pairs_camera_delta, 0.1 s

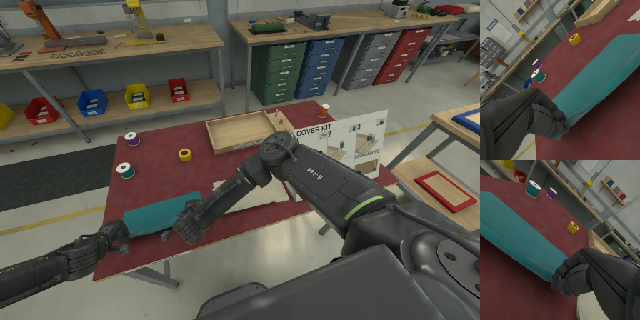R -167 206 654, -1 61 79, -27 -76 59, 0, tips 13 36 105, 18 47 106, 3 45 105, -11 41 102, -23 42 91. L -389 258 611, -2 61 79, 27 77 -58, 0, tips 11 -31 105, 17 -40 105, 3 -41 106, -11 -38 102, -23 -40 92. Base. Head -18 50. Camera 678, 0 -64 -77

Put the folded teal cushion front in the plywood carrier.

R: position x=+13 y=-32 z=-30 rotation rx=+0.1 ry=-0.1 rz=-0.2 grip=+1 thumb thumb_x=+2 thumb_y=+17 thumb_z=-7 index index_x=-1 index_y=-10 index_z=-4 middle middle_x=+1 middle_y=-6 middle_z=-3 ring ring_x=+0 ring_y=-1 ring_z=+0 little little_x=+0 little_y=+0 little_z=+0 | L: position x=+13 y=-36 z=-27 rotation rx=+0.0 ry=+0.1 rz=+0.0 thumb thumb_x=+3 thumb_y=-20 thumb_z=-7 index index_x=+0 index_y=+11 index_z=-5 middle middle_x=+1 middle_y=+6 middle_z=-3 ring ring_x=+0 ring_y=+0 ring_z=+0 | base forward=+0 left=+0 turn_left=+0.0 | head pan=+0.1 tilt=+0.1
